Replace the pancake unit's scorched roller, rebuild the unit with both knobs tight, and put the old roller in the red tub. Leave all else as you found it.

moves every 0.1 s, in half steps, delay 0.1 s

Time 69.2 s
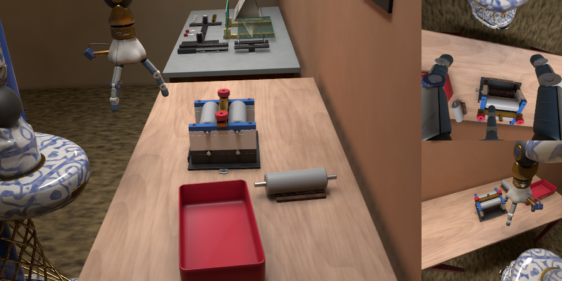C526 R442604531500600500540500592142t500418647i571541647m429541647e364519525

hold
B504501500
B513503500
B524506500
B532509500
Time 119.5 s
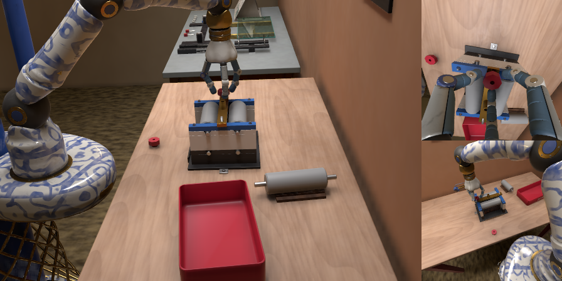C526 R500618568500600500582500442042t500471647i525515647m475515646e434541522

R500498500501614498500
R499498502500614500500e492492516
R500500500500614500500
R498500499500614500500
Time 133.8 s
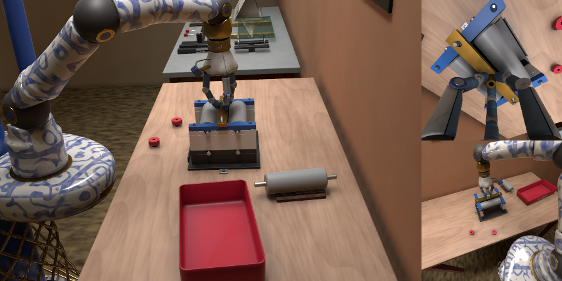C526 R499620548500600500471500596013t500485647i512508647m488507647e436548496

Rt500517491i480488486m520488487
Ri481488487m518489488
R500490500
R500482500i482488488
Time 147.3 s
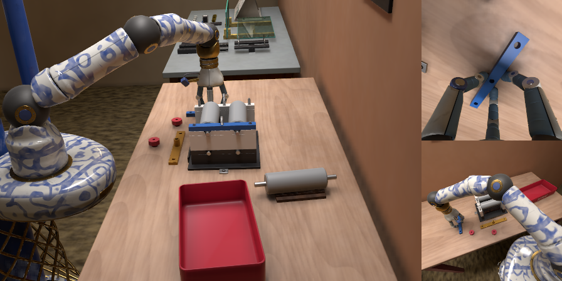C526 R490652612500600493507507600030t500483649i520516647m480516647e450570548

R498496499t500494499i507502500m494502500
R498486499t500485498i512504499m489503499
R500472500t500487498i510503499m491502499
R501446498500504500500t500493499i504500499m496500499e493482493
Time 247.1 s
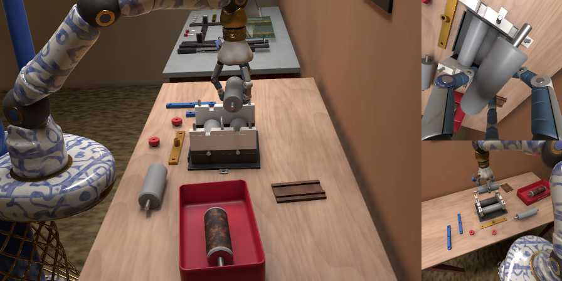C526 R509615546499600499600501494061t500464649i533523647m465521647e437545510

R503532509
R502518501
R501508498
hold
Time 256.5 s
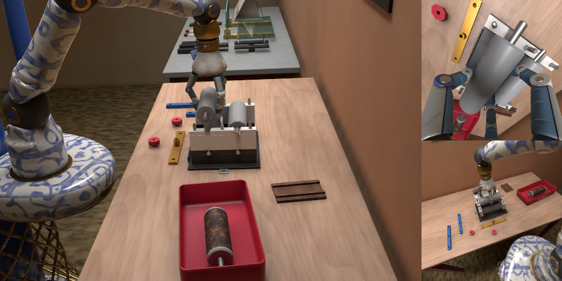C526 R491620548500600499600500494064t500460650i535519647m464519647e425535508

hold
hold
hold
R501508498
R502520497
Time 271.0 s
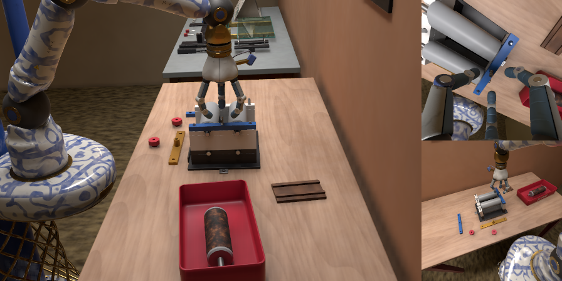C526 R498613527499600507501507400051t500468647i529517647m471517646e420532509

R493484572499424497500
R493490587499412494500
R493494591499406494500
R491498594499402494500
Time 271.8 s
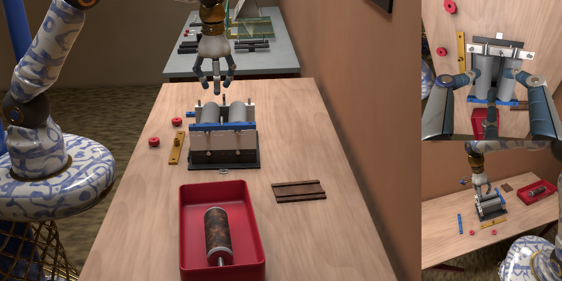C526 R495611560499600504593503463046t500469647i527515647m473515646e427535516

R491508594498402496500e537530531
R491512594498402496500
R491518594499402497500
R492526593499404497500
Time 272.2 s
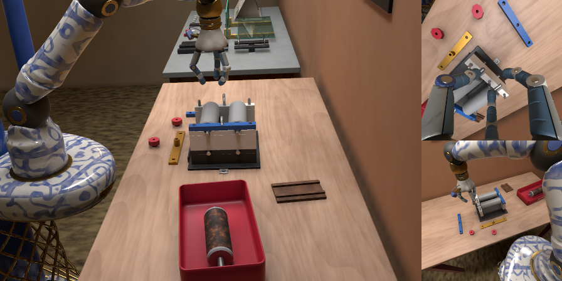C526 R493613582499600502591500541046t500469647i527515647m473515646e437543525

R493536591499404497500
R491550590499408497500
R491562583498414499500e535558552
R493574569498428499500e532560545
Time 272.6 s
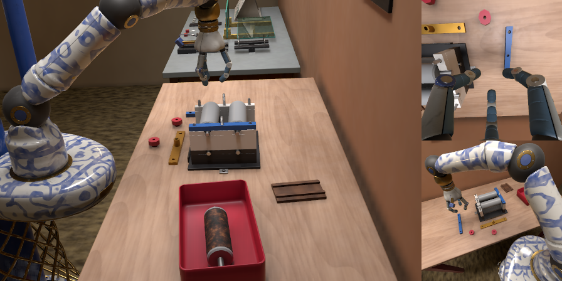C526 R491621601499600501545500589046t500469647i527515647m473515646e445554536

R496584553499444497500
R496584536501462498500
R498574521501478498500
R499554509500490500500
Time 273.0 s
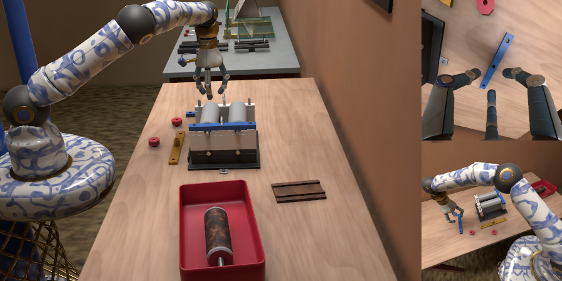C526 R490638611499600500509500600046t500469647i527515647m473515646e449564542

R501536503500496500500
R500518500
R499510497
hold
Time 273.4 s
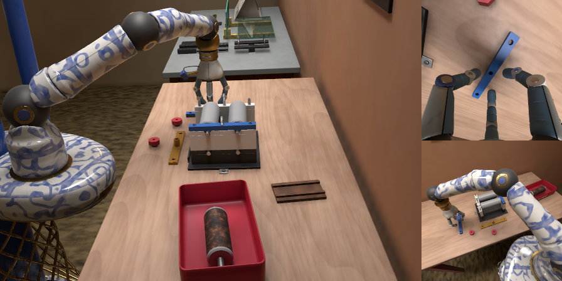C526 R490645612500600500506500600046t500469647i527515647m473515646e450566543

R500500500
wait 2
R500500500
hold
R500502500
R499510502
R499522504501498498500
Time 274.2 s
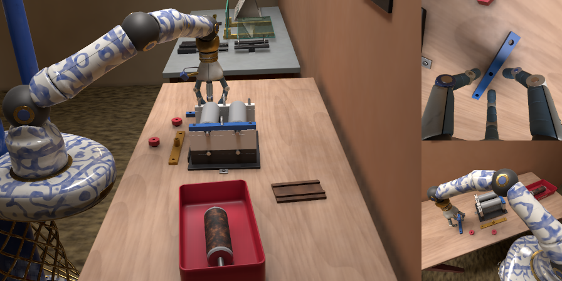C526 R490646612500600500506500600046t500469647i527515647m473515646e450567543

R499528504
R500526500
R500516500
hold
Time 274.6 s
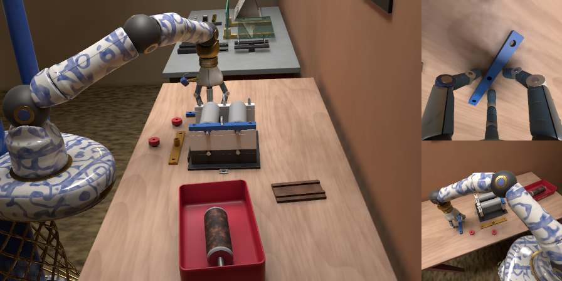C526 R490651612500600500506500600046t500469647i527515647m473515646e451569543

R500500500
hold
Rt500511500i491495500m509495500
Rt500514500
Rt500516498
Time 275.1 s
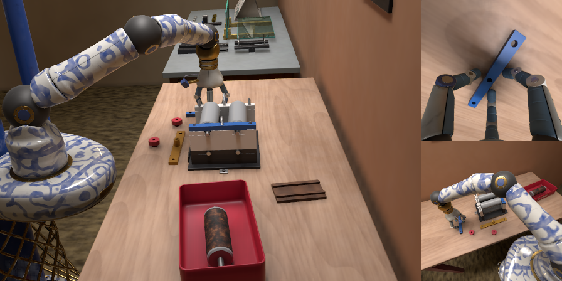C526 R490652612500600500506500600036t500475647i523513647m477513647e451569543

Rt500517496
Rt500518495i496497499m504497499
Rt500517494i494494498m506493498
Rt500519493i493489497m507489497
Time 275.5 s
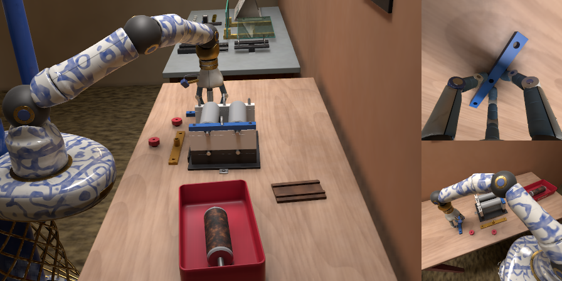C526 R490652612500600500506500600027t500485648i520515648m480515648e451569543

Ri492484495m508484495
Rt500518492i492481493m508481494
Ri491480493m509480493
hold
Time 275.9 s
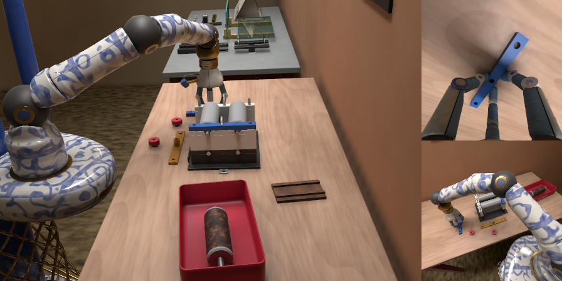C526 R490651613500600500506500600026t500485649i519514648m481514648e451569544

hold
R501490498
R499474497
R502448494e494482491
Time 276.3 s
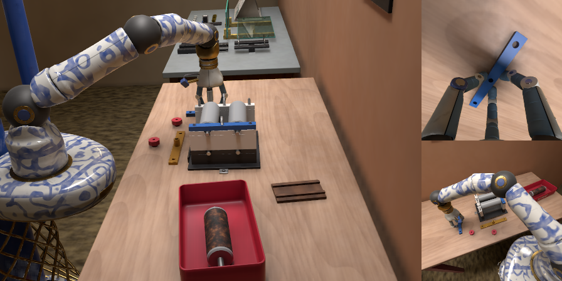C526 R490650612500600500506500600026t500483650i519512647m481512648e451568543

R502426487e491474485
R506412468
R510406452
R514410435
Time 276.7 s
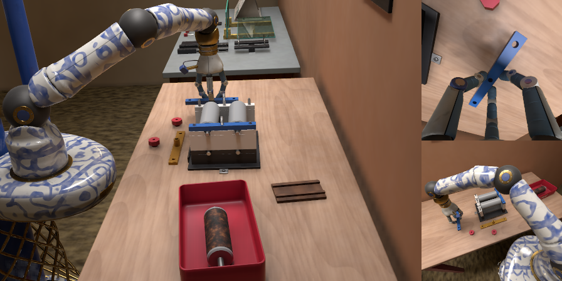C526 R491634608501600500506500600026t500483650i519512647m481512648e448560538

R516420424
R518430414
R520438408
R519446405499502502500e485474440
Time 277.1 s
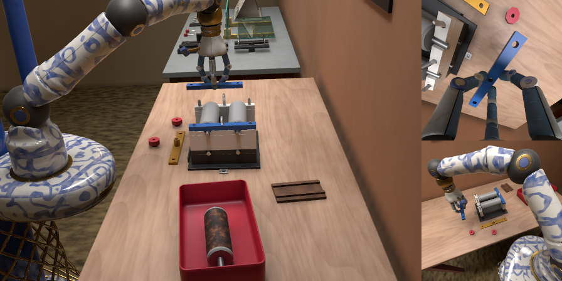C526 R495618592501600501506499600026t500482650i519512647m481512648e443551526

R520452403
R518468414
R516484429
R511504454
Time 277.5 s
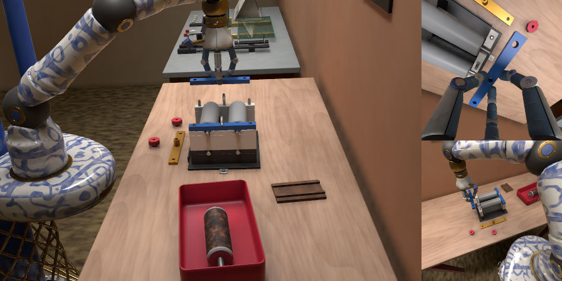C526 R499610573500600501506499600026t500482650i519512647m481512648e440547515

R507516476
R502516489
R501508496
R500502500
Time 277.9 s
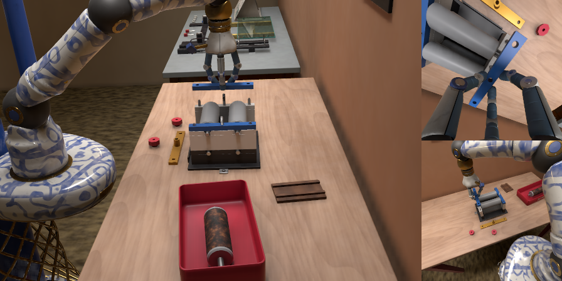C526 R500612568500600500506500600026t500482650i519512647m481512648e440547512

hold
hold
R500500500
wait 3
R501504503494500498500
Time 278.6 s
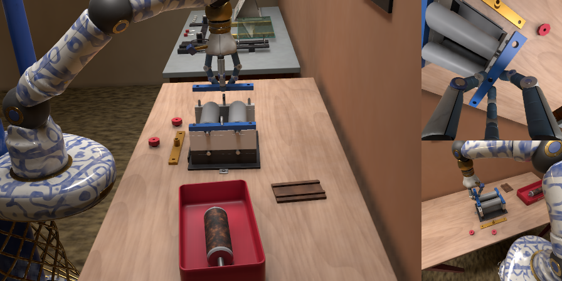C526 R500613568500600500506500600026t500482650i519512647m481512648e440547512

R501510506489500498500
R501514506487500498500
R501516503489500498500
R500516500
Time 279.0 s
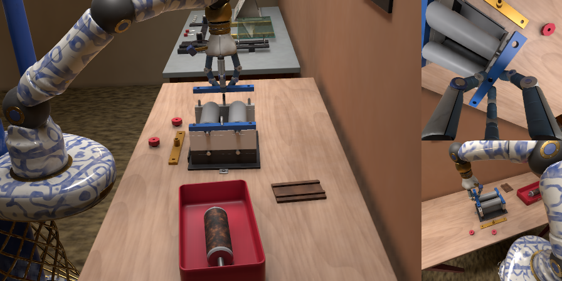C526 R500615568501600493506507600026t500482650i519512647m481512648e441548516

R499512502
R500506500
R500504500
hold
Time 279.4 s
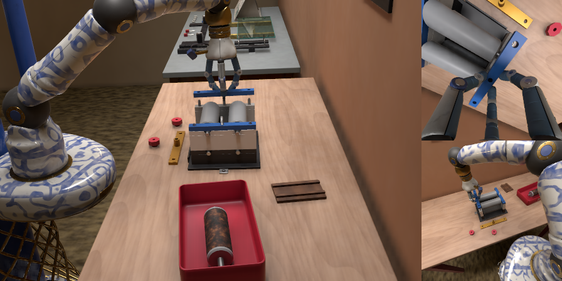C526 R500617569502600492506508599026t500482650i519512647m481512648e442549517

hold
hold
R500506500
R500516500
R500524500
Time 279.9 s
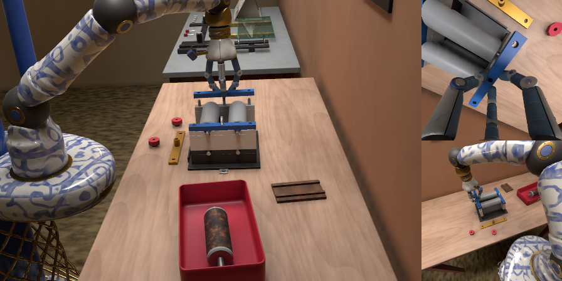C526 R500619569502600492506508599026t500482650i519512647m481512648e442549516

R500526500499500502500
R500524500
R500520500
R498512499
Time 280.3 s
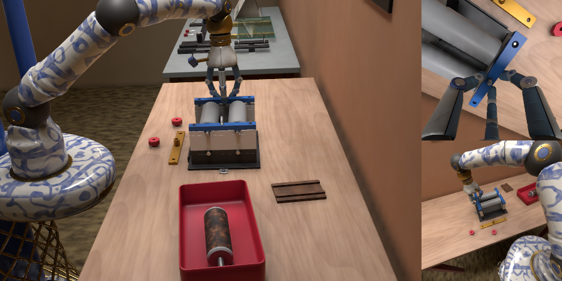C526 R500624569501600491506509599026t500482650i519512647m481512648e443551517

R498506499
R500504500
Re504506493
hold
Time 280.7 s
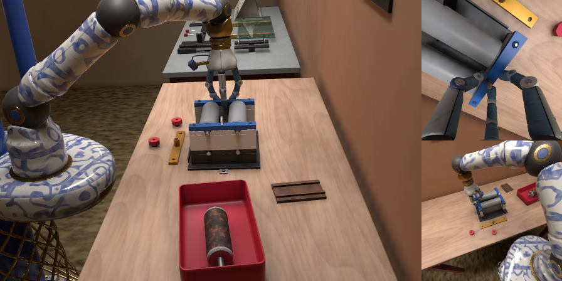C526 R500625569501600491506509599025t500482650i519512647m481511648e443551516

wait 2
R500502500t500516493i499499499m501499499
R500500500t500506498i500499500m501500500
Rt500499500i500499500m500499500
Rt500497500i501499500m499498500
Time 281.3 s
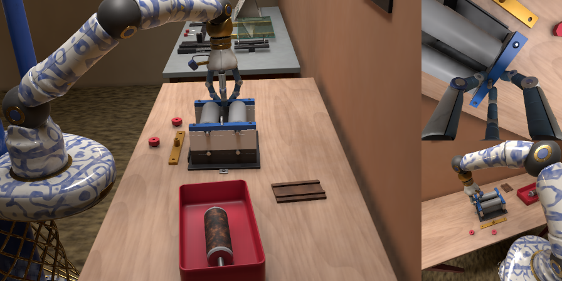C526 R500625569501600491506508599028t500482650i520514648m480514648e444551516

Rt500497500i502499500m498499500
Rt500498500m497500500
R498490499t500495499i505502499m495502499
R498474499t500489498i511505499m490504499
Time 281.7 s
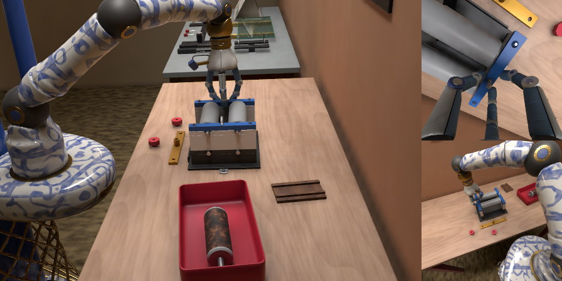C526 R500624569501600491506509599033t500478650i522513647m478514648e444551516

R500452500t500491497i509504499m493503499
R498438499500498500500t500496498i504501500m497501500
R483442493502494501500i498499500m502499500
R464458486502490501500t500501500i496498500m503498500
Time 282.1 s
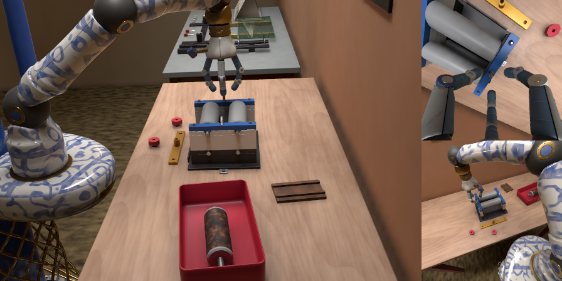C526 R499614568501600492504508600047t500470647i529516647m472516647e440547516

R438482474503484502500
R418502468506478502500e442458438
R404516461508474503500m501500500
R401526461507472504500
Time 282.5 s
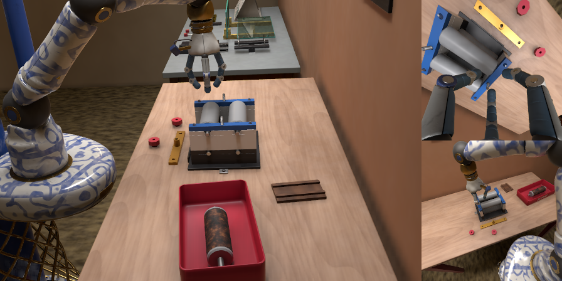C526 R483613562502600496490504599043t500471647i526515647m474515647e428538505

R409540464505474503500
R418556468505478503500
R439574477505484503500e483500465
R462584485502490504500e511514476
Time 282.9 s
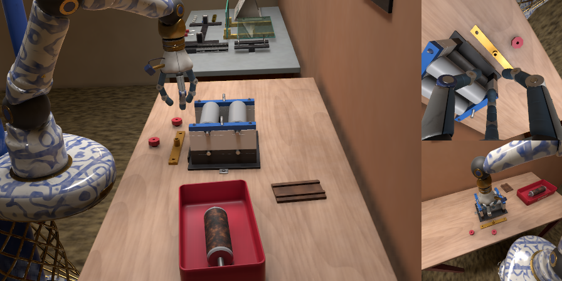C526 R466624556501600500474501597043t500471647i526515647m475515647e418534496

R483582493
R492570497500498500500
R498552499
R500536500
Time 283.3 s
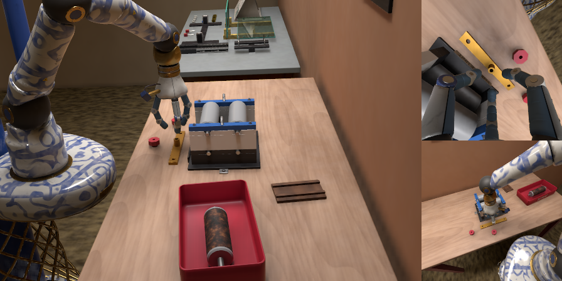C526 R464639555500600500472500596043t500471647i526515647m475515647e423537495

R500520500
R500510500
hold
hold
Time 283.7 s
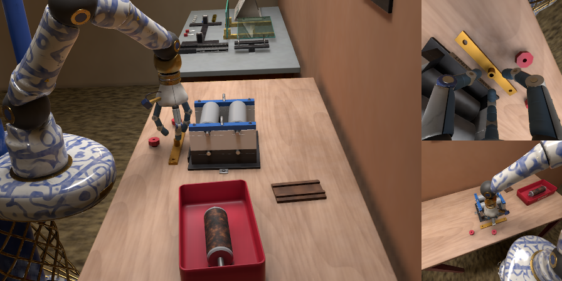C526 R464642555500600500472500596043t500471647i526515647m475515647e425538496

hold
R500506500t500506500i496497500m505497500
R500514500
R500524500i496497500
R500530500t500506498i492496497m508495497
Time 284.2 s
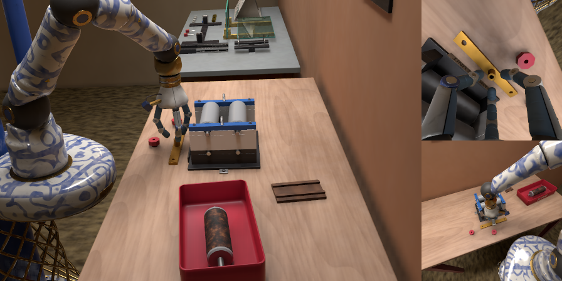C526 R464645555500600500472500596033t500476647i522512647m479512647e427539496

R500528500t500500499i498500500m501500500
R500520500t500499500
hold
hold
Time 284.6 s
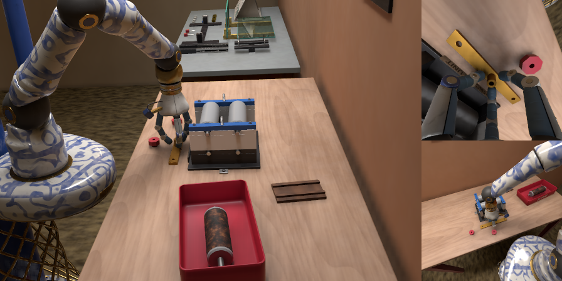C526 R464649555500600500472500596030t500477646i520512646m481512647e429541497

Ri501500500m499500500
R500500500
Rt500502500i498498500m502498500
Rt500505500i496498500m504497500
Ri496498500
Rt500505500i496498500m505497500
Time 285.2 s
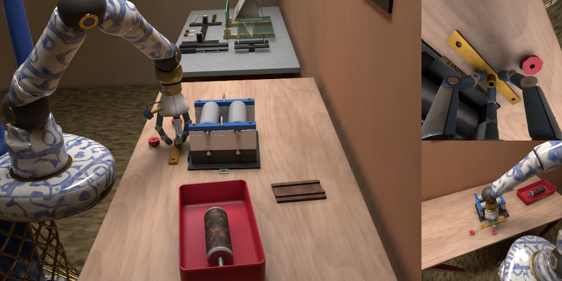C526 R464649555500600500472500596023t500480646i517510646m483510647e429541497

Rt500505500i496497500m505498500
Rt500505500i496497500m505498500
Rt500505500i496497500m505497500
Rt500499500i496498500m501499500
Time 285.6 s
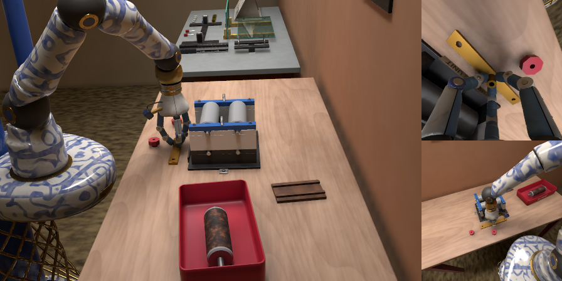C526 R464649555500600500472500596014t500485647i513508647m488508648e429541497

Rt500505497i493496496m507495496
Rt500512494i486492491m515491491
R501498498t500517491i481489487m520488486
R500490500
R500476500
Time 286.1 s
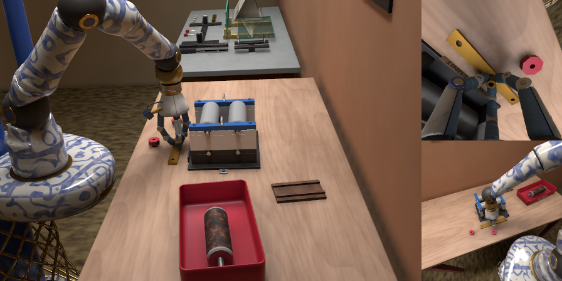C526 R464649554500600500472500596010t500486646i511507646m489507646e428541497

R500454500m518489488
R500432500e470482487
R503414499
R507402497
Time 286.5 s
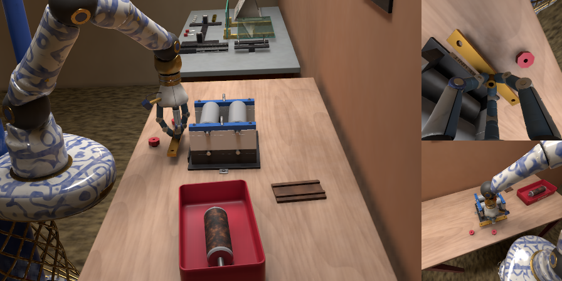C526 R464638555501600500472500596010t500486646i511507646m489507646e422537495

R514396497
R522400495
R533418493i483488489m517488488
R544440491
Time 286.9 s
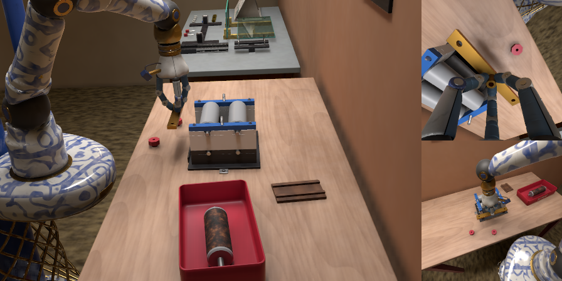C526 R468617554501600500472500596010t500486646i511507646m490507646e416533495

R563462489
R578476484e548530500
R586484482
R587488481
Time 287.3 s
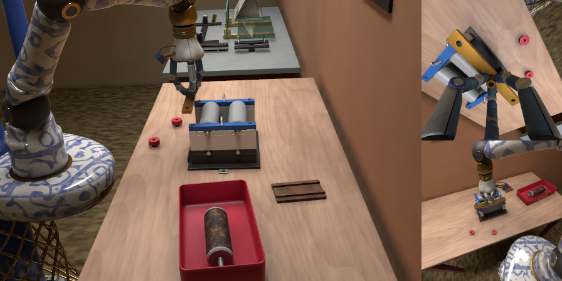C526 R482610551500600500472500596010t500486646i511507646m489507646e425538495

R575494485
R561500487
R542504491
R525506495
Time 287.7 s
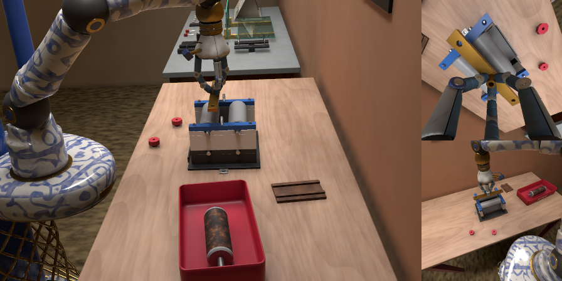C526 R496609548500600500472500596010t500486646i511506646m489507646e433544498

R511506498
R504504501
R500502500
hold
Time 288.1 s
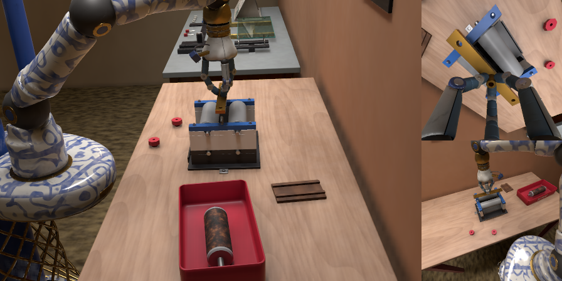C526 R499610548500600500472500596010t500486646i511507646m489507646e434545498

Ri484488488m517487488
hold
hold
R500506500498500499500
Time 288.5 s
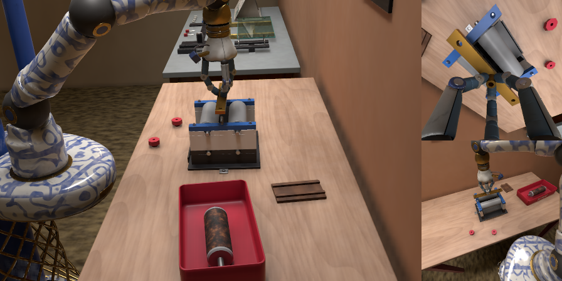C526 R499610547500600500472500596010t500486646i511506645m489506646e434545498

R500514500498498496500
R500518500498498496500
R500516500497500498500
R499514502
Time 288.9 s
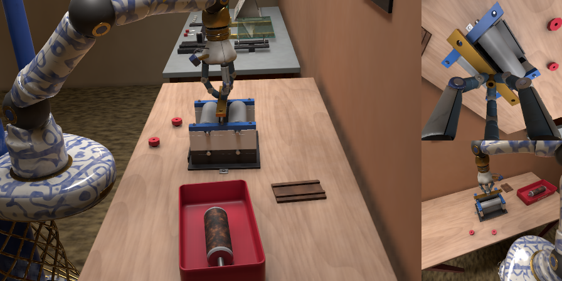C526 R499613547502600499471502596010t500486646i511506645m489506646e434545498

R499512502i485488489m516487488
R498508499
R501504498
hold
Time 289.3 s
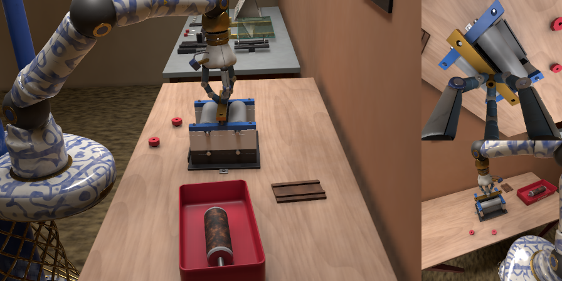C526 R499616548502600498471503596010t500486646i511506645m489506646e434545498

R500500500
hold
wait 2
R500506500499500497500
R499514502
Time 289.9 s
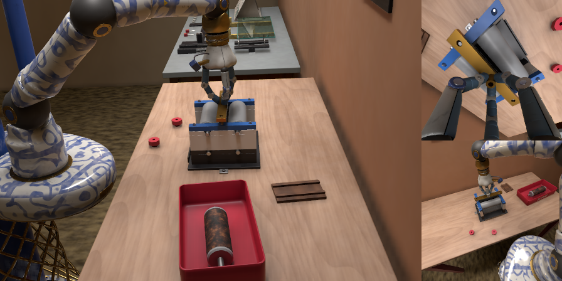C526 R499616548503600498471503596010t500486646i511506645m489506646e434545498

R497516501e504506493
R500516500
R500512500
R500506500498500499500
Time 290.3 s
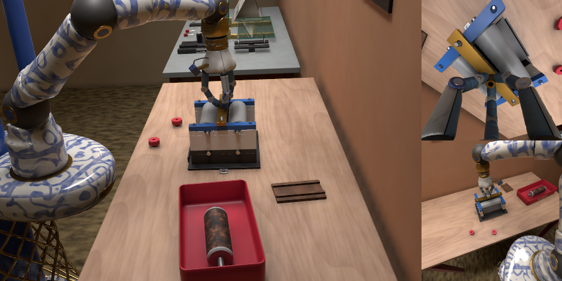C526 R499620548504600497471503596010t500485646i511506645m489506646e435546497

hold
R500502500t500517491i486488490
hold
hold
R500500500t500509496i492494496m508493495
